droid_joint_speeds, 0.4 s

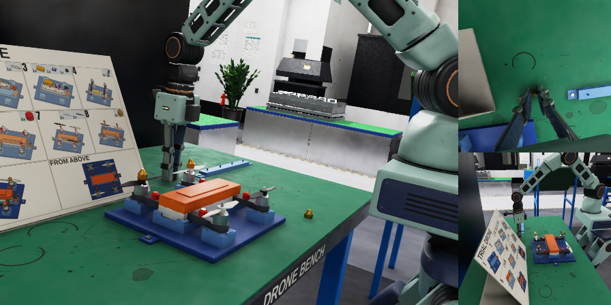R joints -28 47 -26 93 26 45 -14, 560 90 21, 0 0 -100, 8 -100 1, 15. Torso joints 345. Base. Camera -10 855 287, 47 -86 -21, -85 -50 13

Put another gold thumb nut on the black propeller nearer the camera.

[-0.02, -0.08, -0.03, 0.00, -0.04, 0.07, 0.03, 0.92, 0.000, 0.000, 0.000, 0.000]
